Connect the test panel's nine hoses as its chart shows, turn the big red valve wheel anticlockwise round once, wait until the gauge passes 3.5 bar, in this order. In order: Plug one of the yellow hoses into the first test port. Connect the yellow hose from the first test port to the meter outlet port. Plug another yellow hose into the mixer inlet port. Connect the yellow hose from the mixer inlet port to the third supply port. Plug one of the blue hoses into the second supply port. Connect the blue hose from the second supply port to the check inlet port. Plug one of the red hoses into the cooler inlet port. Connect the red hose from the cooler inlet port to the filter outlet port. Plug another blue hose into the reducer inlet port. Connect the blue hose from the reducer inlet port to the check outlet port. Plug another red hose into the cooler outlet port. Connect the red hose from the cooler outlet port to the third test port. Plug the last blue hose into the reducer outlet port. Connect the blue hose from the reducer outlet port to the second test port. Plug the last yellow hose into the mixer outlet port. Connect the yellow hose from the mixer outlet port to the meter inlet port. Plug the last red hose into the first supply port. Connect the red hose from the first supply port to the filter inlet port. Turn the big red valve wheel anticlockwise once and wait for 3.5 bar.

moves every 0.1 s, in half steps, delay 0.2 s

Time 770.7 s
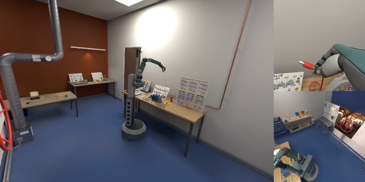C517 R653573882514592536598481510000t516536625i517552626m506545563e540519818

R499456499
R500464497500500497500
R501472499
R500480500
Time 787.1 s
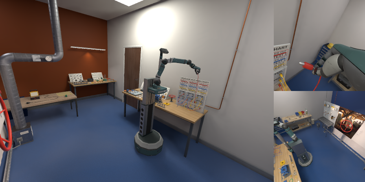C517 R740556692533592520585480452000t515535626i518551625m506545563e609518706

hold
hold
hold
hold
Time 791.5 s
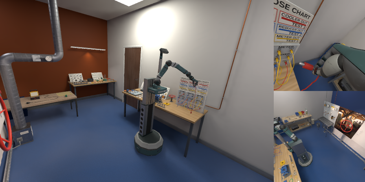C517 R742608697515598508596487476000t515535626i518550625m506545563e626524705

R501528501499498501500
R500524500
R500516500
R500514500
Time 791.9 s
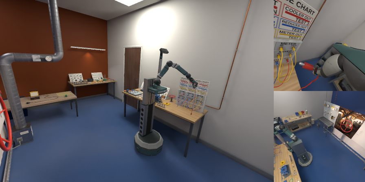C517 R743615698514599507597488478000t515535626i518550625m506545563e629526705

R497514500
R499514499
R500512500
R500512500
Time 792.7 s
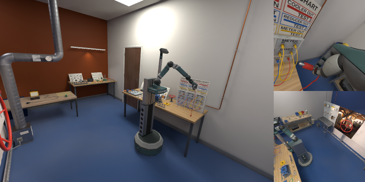C517 R743622698513599507597488478000t514535626i518550625m506545563e632527704

hold
R500500500
hold
hold
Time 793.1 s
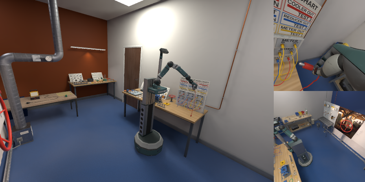C517 R743622698513599507597488478000t514535626i518550625m506545563e632527704

hold
hold
hold
hold
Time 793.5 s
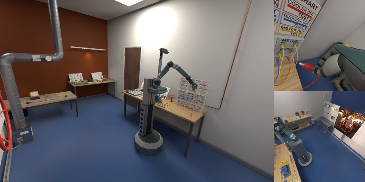C517 R743622698513599507597488478000t514535626i518550625m506545563e632528704

R490504510499496504500
R478508520497492509500
R467512532496490513500
R457514542497486517500
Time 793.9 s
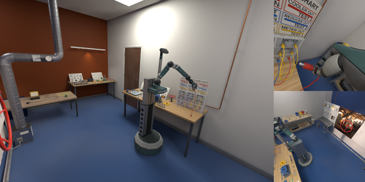C517 R742622698512599507597489479000t514535626i518550625m506545563e632527705

R449522550496484521500
R443528556496482521500t502516495i502487495
R442534558498484520500t502518494i502485494
R442540555500488520500t502520493i502484493
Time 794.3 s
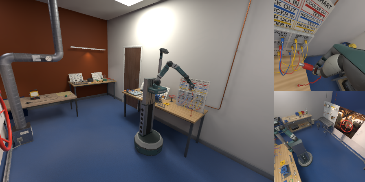C517 R732626707500600505599501489000t514535626i518550625m506545563e629526707

R443546553502490518500t502522492i501482492
R446550553502492516500t504524491i504480491
R446552550502494513500t504526490i505478489
R446554550502496513500
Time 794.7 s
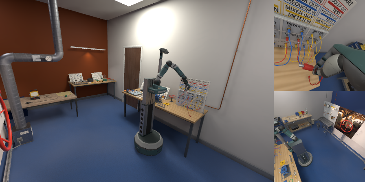C517 R719635718485599503599515499000t513536626i517550625m506545563e628525710

R449558550503496511500t504523492i504481491
R451560548504498507500t503520493i503482492
R456564546504502504500t502514496i502488496m500500499
R457568545506504503500
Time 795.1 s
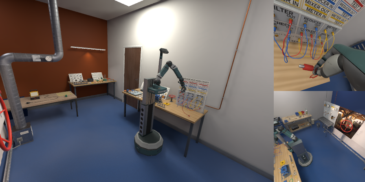C517 R707647729476597504597524504000t513536625i517551625m506545563e630526714

R458570543507504501500
R463570542507504501500t502516495i502487495
R463570542507504501500t502515495i502488495
R461570543507506498500t503516495i503487495
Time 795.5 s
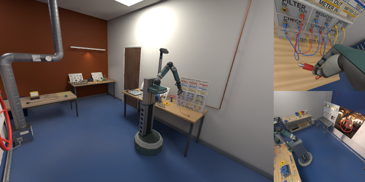C517 R697662738474596508597526503000t513536626i517551625m506545562e636530719

R464572543510506496500t503518494i503485494
R468572544510508496500t503515495i502486495
R475574546513510493500t501517494i499485493
R481576546515512490500t503516494i498484493
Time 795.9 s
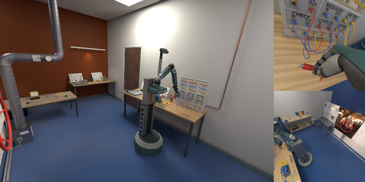C517 R689678747475596515597525501000t515536625i521551626m506545562e645538726

R484576546518512490500t505518493i502483492
R485576544520512488500t506521493i503481492
R487576545521512490500t506522492i504479490
R489576545522512491500
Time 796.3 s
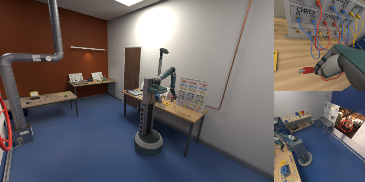C517 R685696759483594529598519495000t511539624i517549625m506545562e656557739

R497576547524514490500i503483491
R505574549527514490500t506516495i502487494m500500501
R512572551530516490500t506512496i501492496m500500502
R519570549531516491500t507509497i501494497m500499503
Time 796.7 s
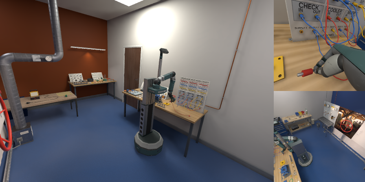C517 R684711768492590543598515489000t510541624i518545623m506545562e661573746

R523566548528514491500t508510497i502492496
R523562542527512492500t508511497i502491496m500500502
R520552534521510495500t507512496i500493497
R516542524516508498500t506511496
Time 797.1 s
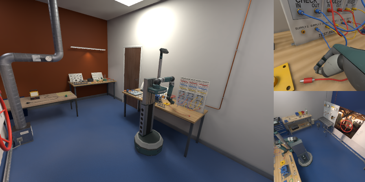C517 R687726780503579562597512481000t509543623i519544623m506544565e662595753

R513528515510504498500t505497502i497506502m500500501
R509518508506502497500t507496502i499506502m500499504
Ri500506502m500499505
R501502499m500499505
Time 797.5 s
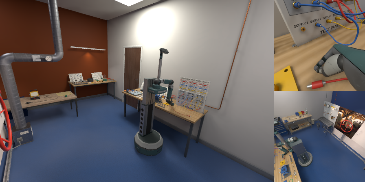C517 R691735787508570571596512477000t508544623i518546624m506544566e661610755

Rt506498500m500500504
Ri500504501m500500503
hold
Rt505500500i500503501
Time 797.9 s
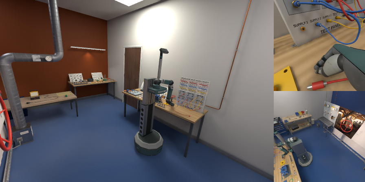C517 R691736787509570571596512476000t509542623i518547624m506543572e661610755

Rt505501500m500500499
Ri501504501
Rm500500498
Rt504501500
hold
Rt504500500i500505502m500500499
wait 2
R500500500t504500500i501503501m500500499
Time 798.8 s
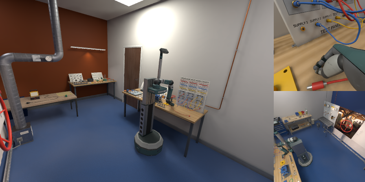C517 R691736786509570571596512476000t509542623i519545624m506543571e661610755

Rt503501500m500500498
R500496500t502500500
R497486500t502494501i500506502m500500501
R493474502t502486501i499515502m500500504
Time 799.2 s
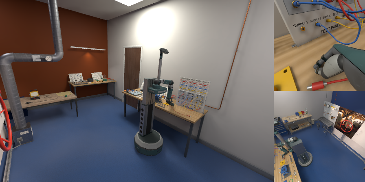C517 R692736787509570571596512476000t511542622i520549625m506543570e661610755

R487462504500498500500t502483501i499519501m500500505
R478456509499492499500t501488501i498514500
R458458515493486496500i498508499
R444464521489480495500t501499500i498502499
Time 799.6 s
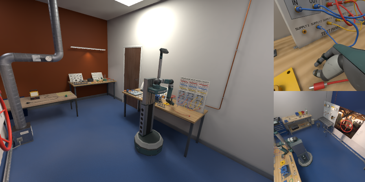C517 R690731787508570571597512477006t513531623i520561627m506543573e661605756

R435472524489476495500i498500499
R431480525489474495500t501501500i498499500
R431488525489474495500
R433494524491476494500
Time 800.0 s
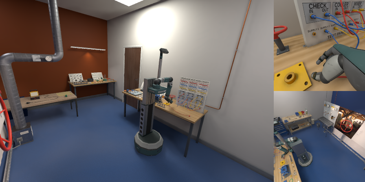C517 R677723791500575566600506492015t514526624i517568626m506543574e655595763

R442496522493480496500
R455498518496484496500t501501500i499500499
R465498513497488497500
R476500507499492499500i499500500
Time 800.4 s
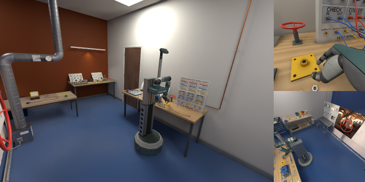C517 R664721795493580560600502509015t514526624i516568626m506543574e650594769

R489500506
hold
hold
hold
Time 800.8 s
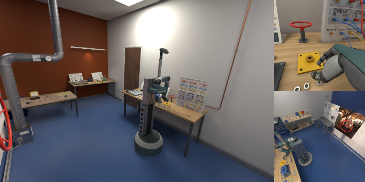C517 R660721796491580559599501513014t515527624i515568626m506543574e648594770

B503500501
B512500507
B527500515
B542501522
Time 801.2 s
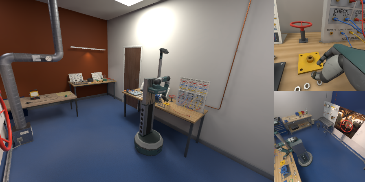C517 R660721796491580559599501514014t515527624i515568626m506543574e648594770

B551501527
B555501529
R499500501 B552501528
B545501525
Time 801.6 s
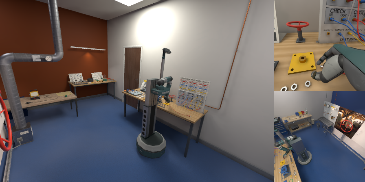C517 R667721787487580558598501520014t515527624i515568626m506543574e656594762

B533501518
B518500509
hold
hold
